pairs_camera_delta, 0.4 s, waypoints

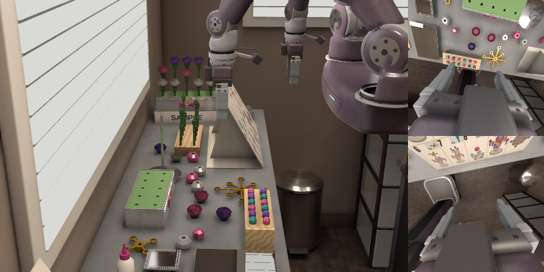R 308 -206 1866, 0 93 36, 4 -36 93, 94. L 47 -70 1398, 0 93 36, 4 -36 93, 94. Base. Camera 741, 0 -94 -35

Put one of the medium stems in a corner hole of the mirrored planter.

R: position x=+0 y=+1 z=+8 rotation rx=-0.3 ry=+0.0 rz=+0.0 | L: position x=+0 y=-2 z=+7 rotation rx=-0.3 ry=+0.0 rz=+0.0 | base forward=+0 left=-86 turn_left=-0.3
